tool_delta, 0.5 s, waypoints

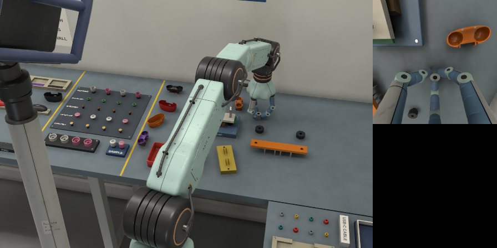R 230 977 1193, 0 100 0, 69 0 72, 15, tips 0 -15 146, 13 8 147, -13 8 146. Base. Camera 1002, -1 65 76, 100 2 0

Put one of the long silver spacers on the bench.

R500500500500500500513t500492500i507504500m493504500 B500500500
